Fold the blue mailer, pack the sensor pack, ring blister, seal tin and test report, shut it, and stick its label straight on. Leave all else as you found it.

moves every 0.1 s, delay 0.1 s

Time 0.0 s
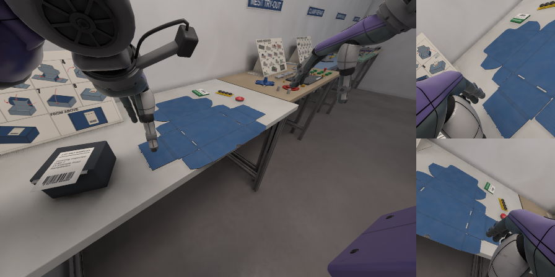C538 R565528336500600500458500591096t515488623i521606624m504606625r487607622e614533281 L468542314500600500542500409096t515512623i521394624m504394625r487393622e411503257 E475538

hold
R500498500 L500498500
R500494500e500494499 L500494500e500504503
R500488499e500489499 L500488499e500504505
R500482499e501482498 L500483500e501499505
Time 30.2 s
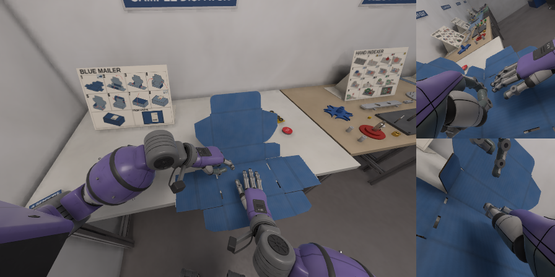C547 R534632296505594534512466593029t555604574i527643597m504653602r482644597e599588224 L505605310513599505410514458000t533422595i529390621m505460564r490463558e413590272 E512547

B479471510
L500500499 B476467512
B475464513
B474463514
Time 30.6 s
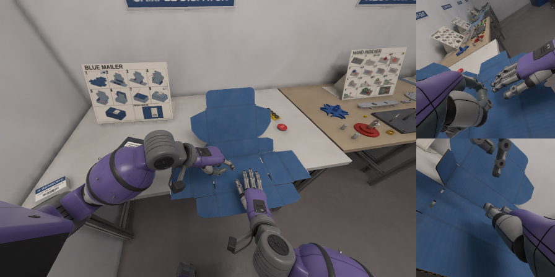C547 R534632296504594534512466593029t555604574i527643597m504653602r482644597e598588225 L505605310513599506410514458000t533422595i529390621m505460564r490463558e413590272 E512547

B475465513
B477469512
B481474510
B485479508
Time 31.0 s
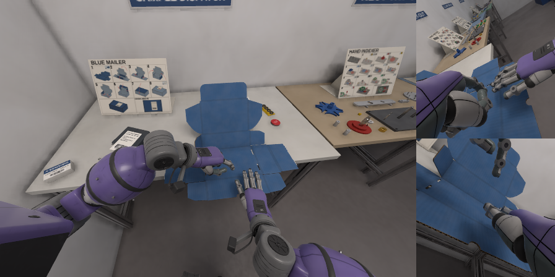C547 R534632297504594534512466593029t555604574i527643597m504653602r482644597e597588226 L504605310513599506410514458000t533422595i529390621m505460564r490463558e412590273 E512547

B489485505
B494492502
hold
hold
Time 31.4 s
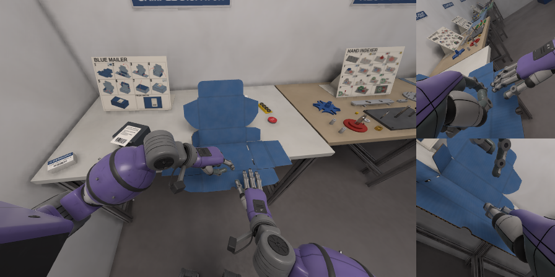C547 R534632297504594534512466593029t555604574i527643597m504653602r482644597e597588226 L504605310513599506410514458000t533422595i529390621m505460564r490463558e412590273 E512547

hold
hold
hold
hold
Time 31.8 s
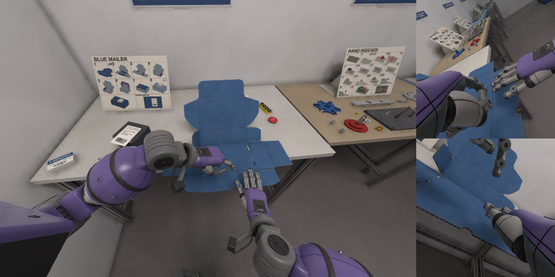C547 R534632297504594534512466593029t555604574i527643597m504653602r482644597e598588225 L505605310513599506410514458000t533422595i529390621m505460564r490463558e413590273 E512547

hold
R499501496500496500500 L498503513500503501500
R498502492500491500500 L496506526499507502500
R498503488499486500500 L494510541499510503500
